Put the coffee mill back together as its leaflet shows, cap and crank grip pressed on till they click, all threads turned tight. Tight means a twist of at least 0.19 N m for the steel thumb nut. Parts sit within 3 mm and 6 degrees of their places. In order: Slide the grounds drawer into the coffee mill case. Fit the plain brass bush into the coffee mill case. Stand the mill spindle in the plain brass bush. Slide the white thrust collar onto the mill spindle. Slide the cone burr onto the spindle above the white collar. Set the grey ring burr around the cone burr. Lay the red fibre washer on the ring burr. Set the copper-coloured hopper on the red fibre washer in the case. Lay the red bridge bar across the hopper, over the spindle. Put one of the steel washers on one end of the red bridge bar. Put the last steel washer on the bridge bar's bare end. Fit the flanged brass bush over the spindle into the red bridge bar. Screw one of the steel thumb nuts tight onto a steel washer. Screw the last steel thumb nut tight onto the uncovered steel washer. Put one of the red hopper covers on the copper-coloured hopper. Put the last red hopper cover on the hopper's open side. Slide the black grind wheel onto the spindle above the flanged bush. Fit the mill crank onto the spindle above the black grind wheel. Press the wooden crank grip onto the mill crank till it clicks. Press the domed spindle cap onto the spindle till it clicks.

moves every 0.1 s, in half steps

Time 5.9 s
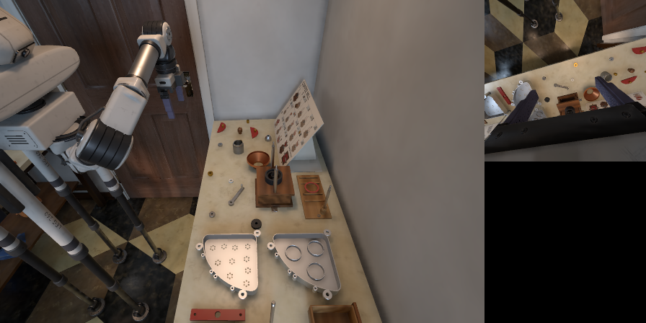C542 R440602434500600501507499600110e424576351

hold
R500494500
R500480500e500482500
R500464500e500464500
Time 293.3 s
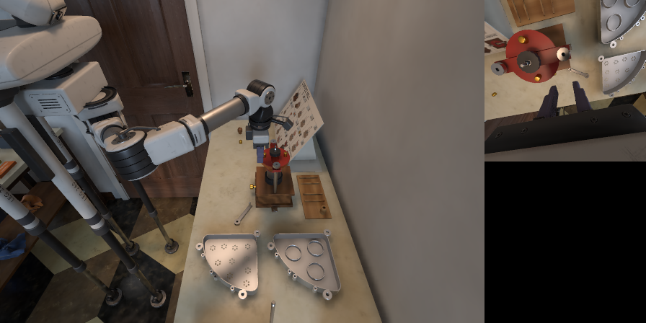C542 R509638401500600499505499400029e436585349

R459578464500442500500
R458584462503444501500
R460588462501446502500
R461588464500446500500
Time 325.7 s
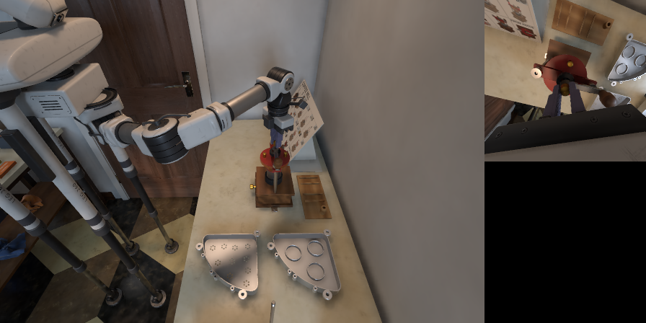C542 R525633416500600500548500412017e452585364

R500510500
R500500500
hold
hold
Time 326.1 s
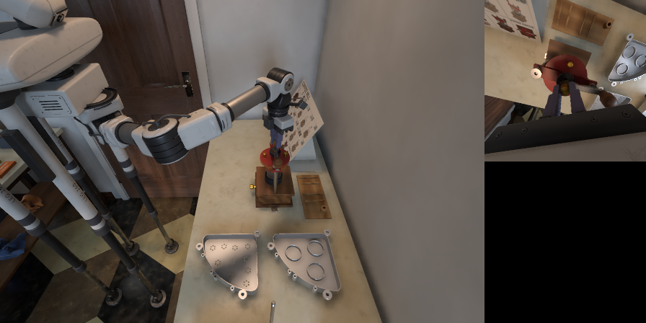C542 R525633416501600500548500412017e452585364

hold
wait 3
R499500498
R499502498501502502500
R501502497
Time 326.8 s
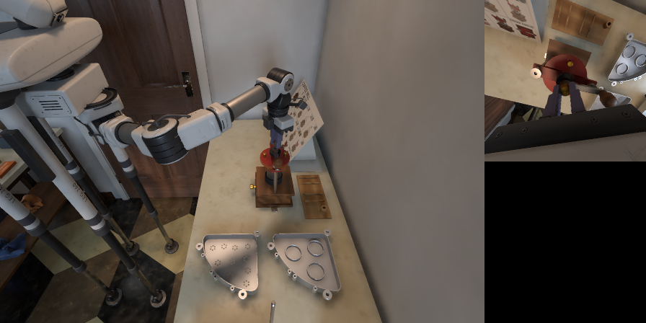C542 R525633416500600501548500412017e452586364

R502502499
hold
R499504503
hold
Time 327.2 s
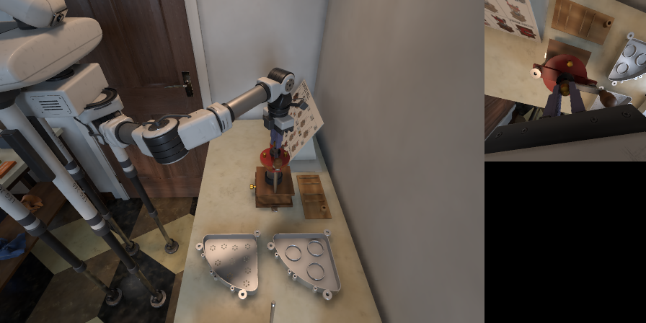C542 R525633416500600501548501412017e452586364

R498504501
R499504498
R502504499
R502508499
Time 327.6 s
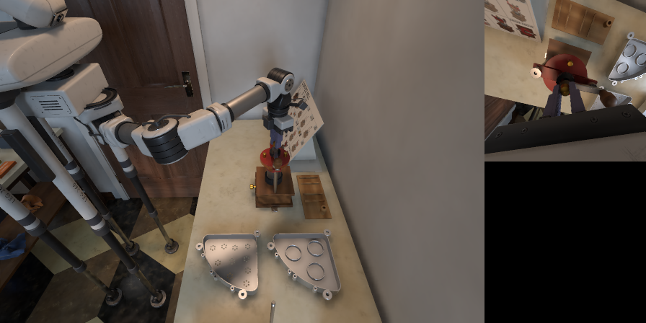C542 R525633416500600501548501412017e452586364

R500512500
R500518500
R502502499
R502500499
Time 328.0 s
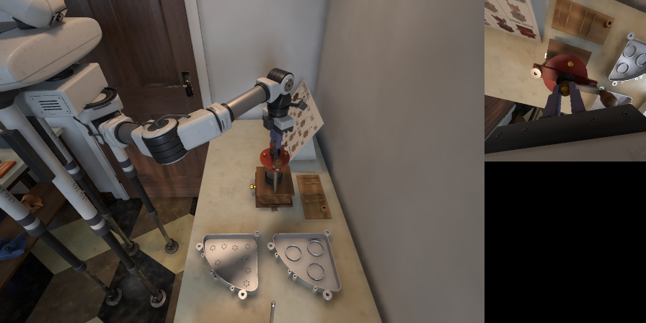C542 R525633416500600501548501412017e452586364

hold
hold
hold
hold
hold
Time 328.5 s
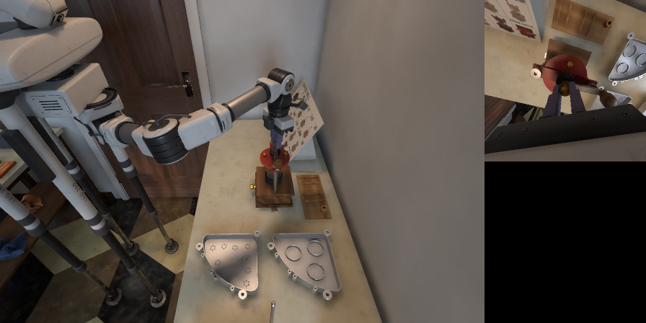C542 R525633416500600501548501412017e452586364

R498500501499498498500
R498502501
hold
R499502498
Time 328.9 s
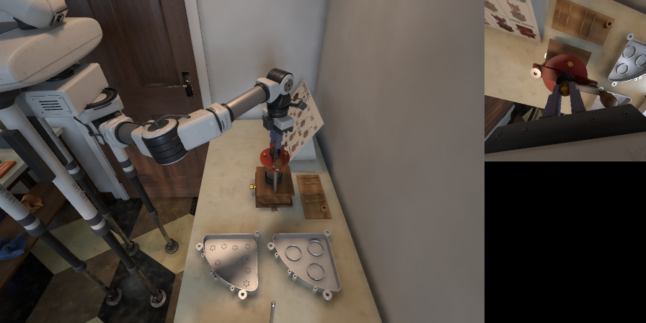C542 R525633416501600500548500412017e452586364

hold
R501500497
hold
R504500499
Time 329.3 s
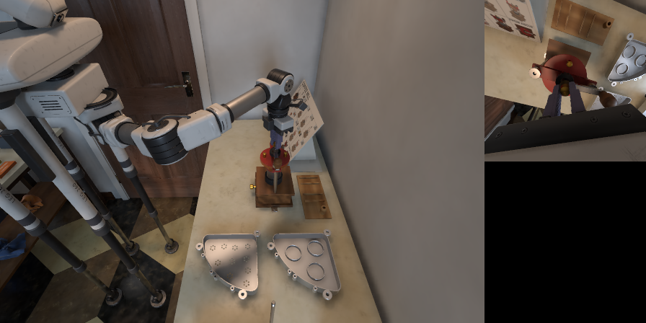C542 R525633416500600500548500412017e451586364

R503500501
R501500504
hold
R500500504
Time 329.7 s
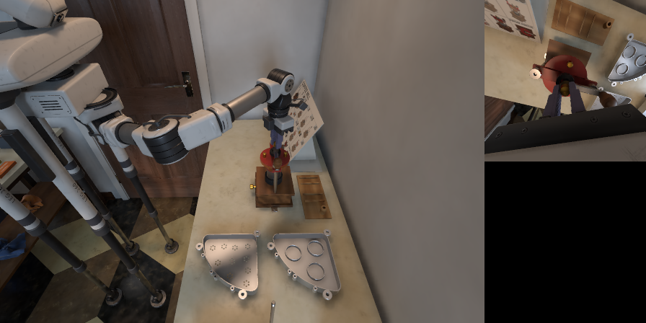C542 R525633416500600500548500412017e452586364

R497500503
R496500501
R497500499
R497500497
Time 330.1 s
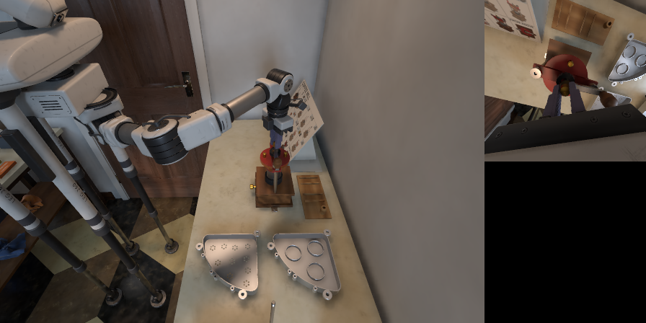C542 R525633416501600500548500412017e452586364

R500500496
R502500495
R503500497
R504500500
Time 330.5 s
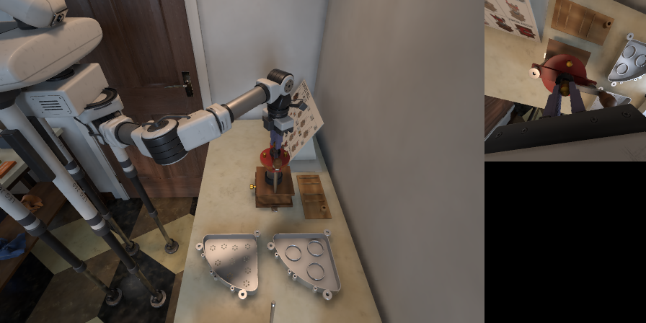C542 R525633416500600501548500412017e451586364

R505500502
R504500505
R500500506
hold
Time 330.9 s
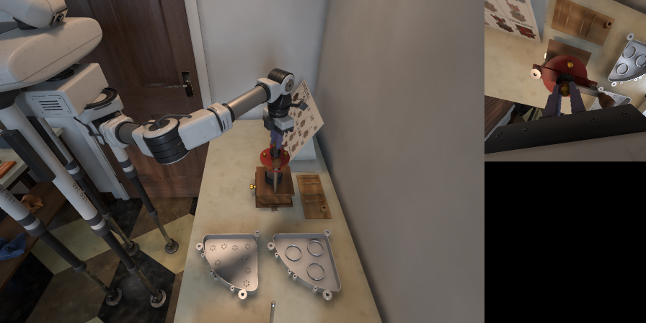C542 R525633416500600500548500412017e452586365

R498500501
R499502498
R499506498
R499510498
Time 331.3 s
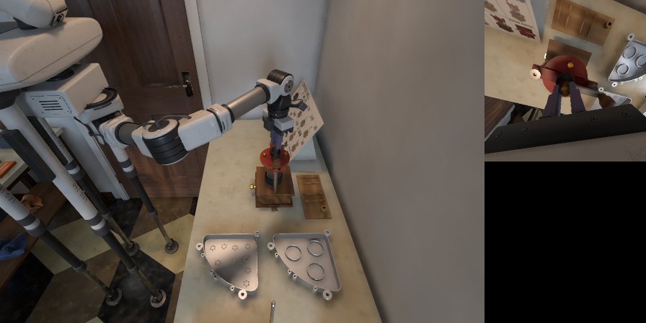C542 R525634416501600500548500412017e452586364

R500512500
R500508500
hold
hold
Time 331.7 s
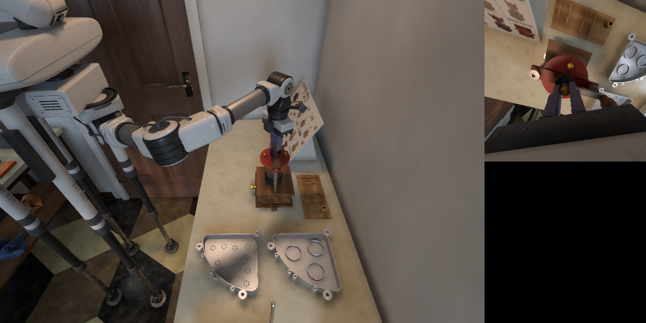C542 R525636416501600500548500412017e452587364

hold
R500502500500500500510
R500500500
hold
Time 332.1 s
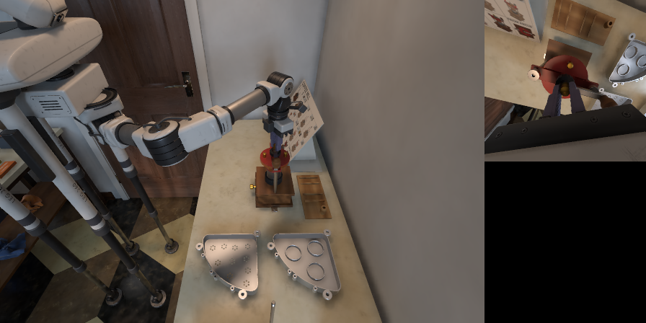C542 R525636416501600500548500412017e452587364

hold
hold
hold
R500496500
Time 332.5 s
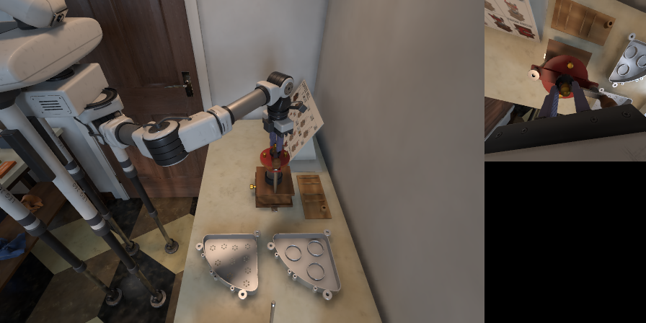C542 R525636416501600500548500412027e452587364

R499476498498500501500
R497460499
R498470501
hold
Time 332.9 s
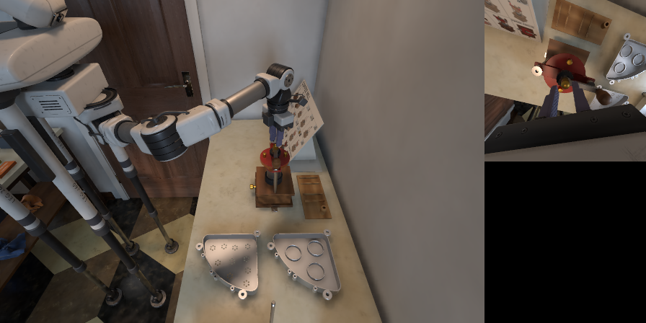C542 R525630416500600500548499412027e451584365

hold
R500502500501500502473
R500500500
R500500500500500500500
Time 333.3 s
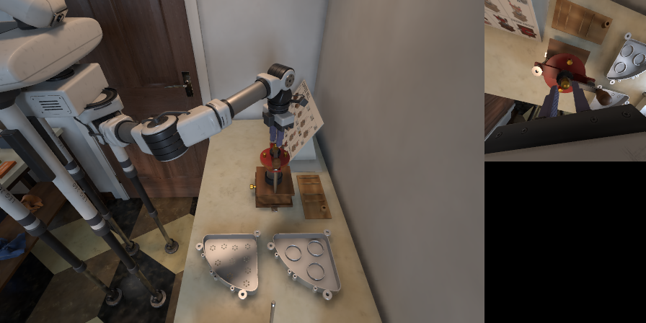C542 R525630416500600500548500412023e452584365

hold
hold
hold
hold
R500506500
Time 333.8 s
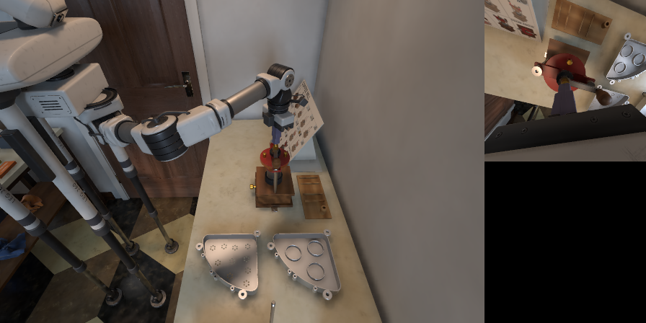C542 R525630416500600500548500412000e452584365

R500510500
R501512502
R500512504
R500516506
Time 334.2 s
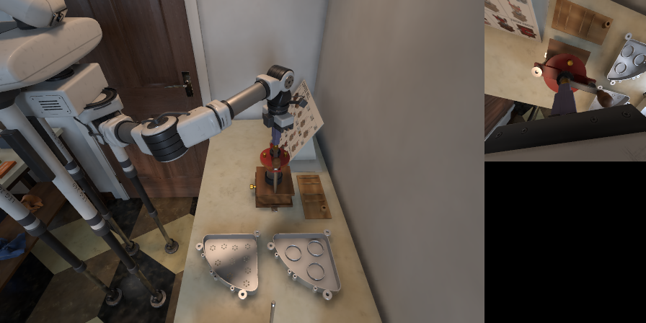C542 R525631416500600500548500412000e452584365

R500520506
R500524504
R500528504
hold
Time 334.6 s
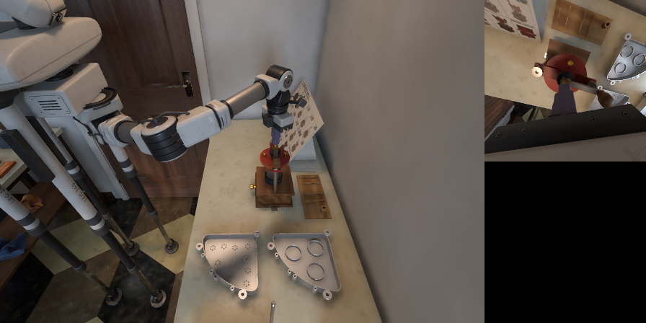C542 R525631416501600499548499412000e452584365

hold
R500524504
R501502502501500502500
R497476499500500500540
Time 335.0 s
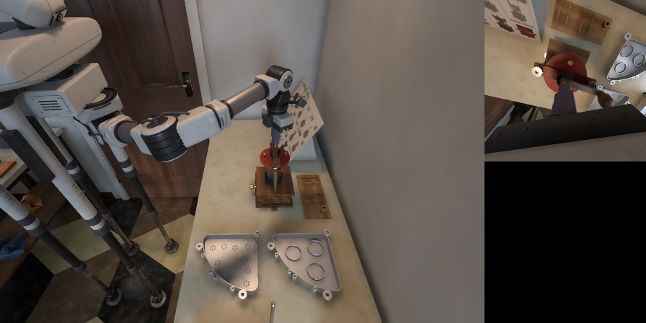C542 R525631416501600499548499412000e452584365

R487444499500500500540
R471422498500500500540
R452426499500500500540
R436438501501500502540
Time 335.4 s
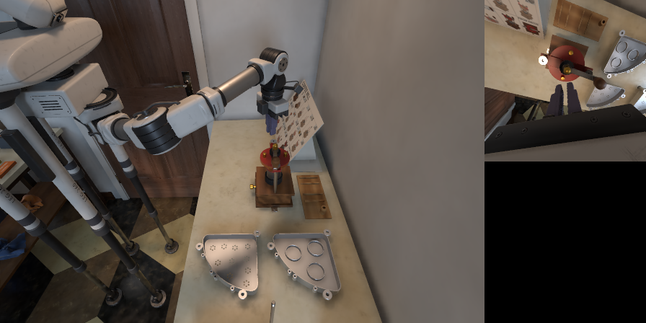C542 R519618416501600499548499412016e448577364

R428450502501500502540
R427460500501500502540
R444472500501500502535
R466484500
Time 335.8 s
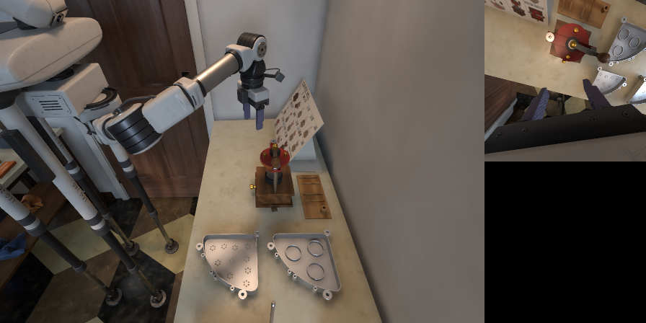C542 R504609417500600499548499412074e439572358

R484494502
R496498500500500500500
hold
hold
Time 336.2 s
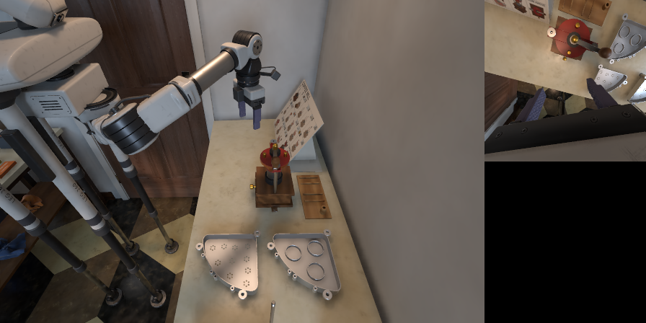C542 R502608417500600499548500412080e438571357

R509508501500490500460
R517516500500478500460
R530526499500460500460
R541534502501444502500
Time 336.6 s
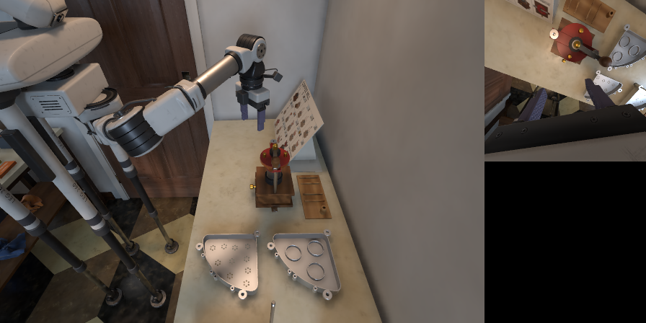C542 R506611416500600499562500422067e441574358

R548540501503436501469
R548544501502434499500
R548542501502432499500
R548540501500432500500e527520522
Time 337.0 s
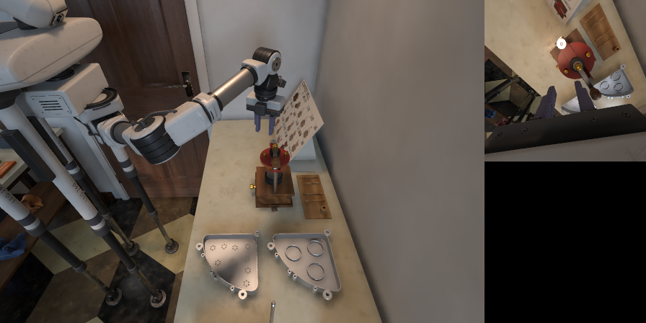C542 R516620417499600500592501461036e448583361

R543542501500436500500e518506519
R534542500502444499500
R523540500502464499500
R515542501499484498500
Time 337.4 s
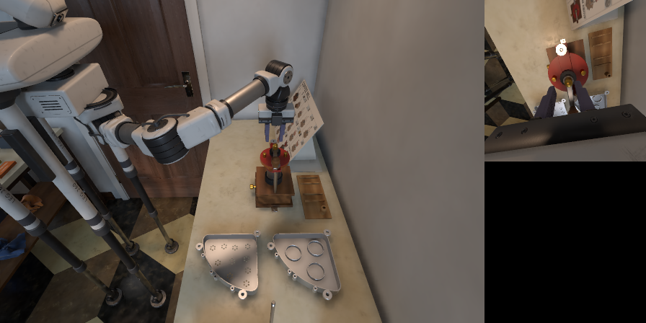C542 R524629417499600500600501499036e452586364

R509538501
R503534501500498500500
R500520500
R500506500
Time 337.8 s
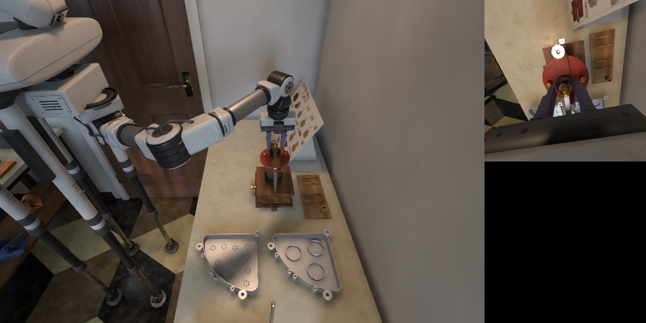C542 R525636417500600500600500502036e453589364

hold
hold
R500498500500502500482
hold
hold
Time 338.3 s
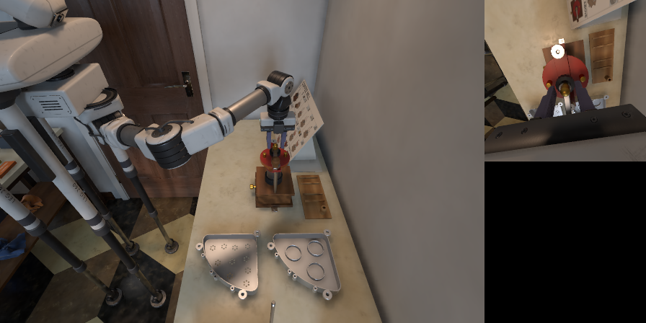C542 R525635417500600500600500501036e453589364

hold
hold
R500500500500500500512
hold
hold
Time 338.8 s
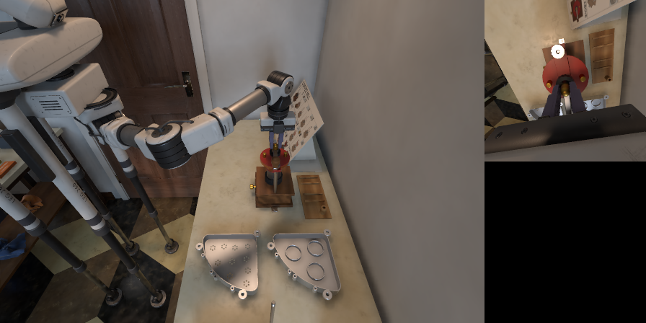C542 R525635417500600500600500501018e453589364

hold
hold
hold
hold
R500486500
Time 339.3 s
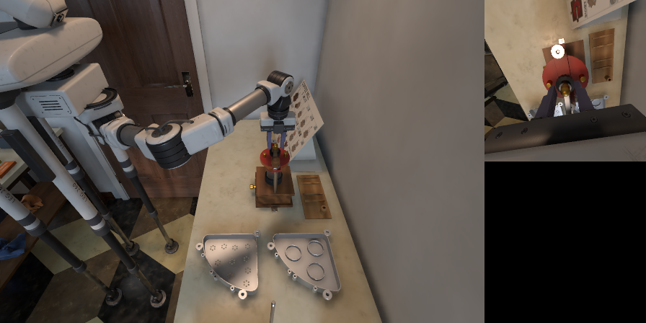C542 R525635417500600500600500501034e453589364

R497466499499500498540
R491440499499500498540
R480422499500500500540
R459418498500500500540
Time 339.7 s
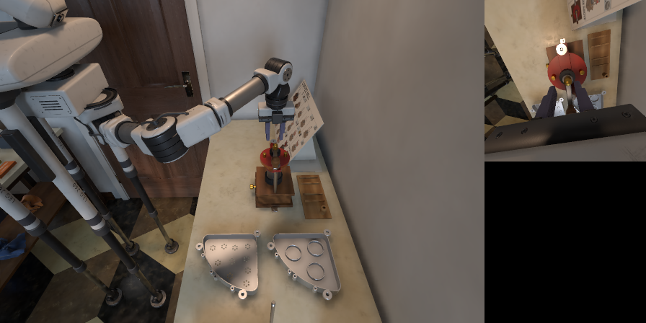C542 R523624417500600500600500501034e451583364

R437426498500500500540
R423442499500500500532
R420456498
R438470500
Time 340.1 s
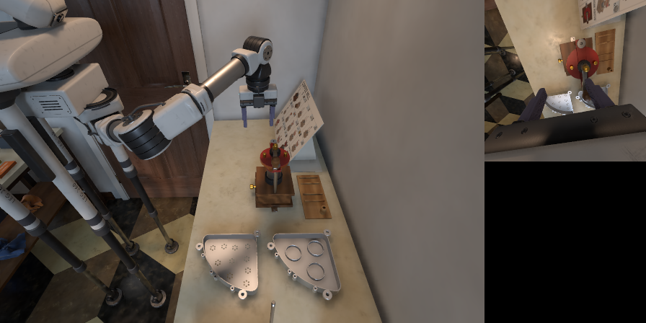C542 R507610417501600500600499501078e442576358

R461482500
R480492499
hold
hold
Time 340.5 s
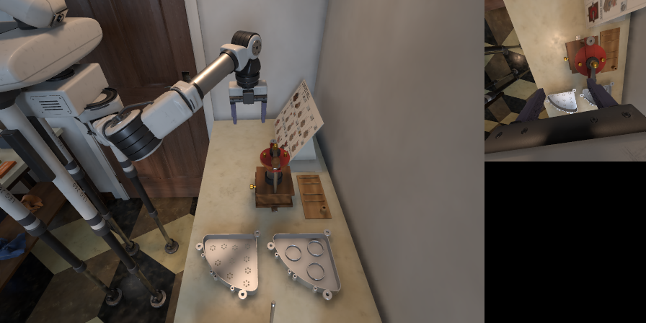C542 R502608417501600500600499501080e439575356

hold
hold
hold
R510508492500500500474
R521516481
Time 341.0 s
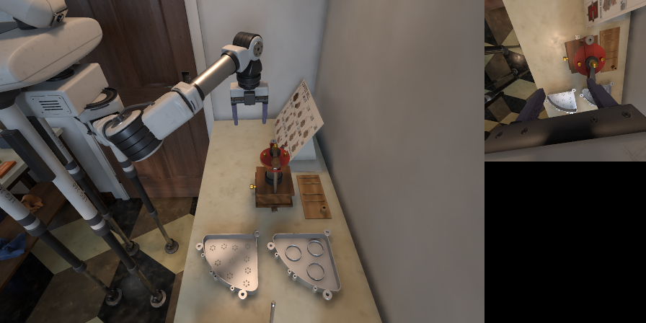C542 R503609415500600500600500501080e440575356

R538530464500502500500
R553540448
R561548441500502500500
R563550440500502500500
